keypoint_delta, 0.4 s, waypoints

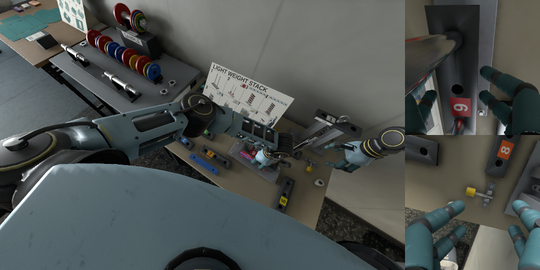R 544 552 154, 0 100 1, 33 -1 94, 58, tips 19 -17 131, 19 57 131, -19 58 131, -19 -17 132. L 265 631 182, 4 100 7, -58 8 -81, 58, tips 19 17 131, 19 -57 131, -19 -57 131, -19 17 131. Base. Camera 713, 0 90 44, 100 0 0

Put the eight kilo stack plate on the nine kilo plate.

R492511529527501501471501501i500500500m500500500r500500500 L496462489502500499497500502t500500500i500499500m500499500r500500500 B500500500
